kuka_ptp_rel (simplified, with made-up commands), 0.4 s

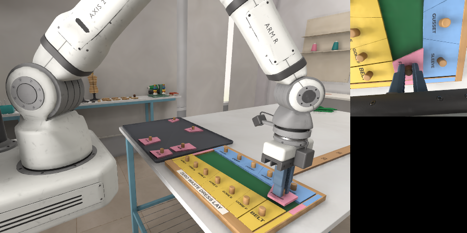R joints 38 40 105 1 35 57, 476 -323 41, 0 1 -100, 100 -9 0, 12. Torso joints 488. Base. Camera 54 -505 318, 54 80 -25, 83 -56 0

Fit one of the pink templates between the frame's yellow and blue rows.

PTP_REL {A1 0.01, A2 1.08, A3 -0.09, A4 0.01, A5 -1.00, A6 -0.02}
GRIP(0.3)
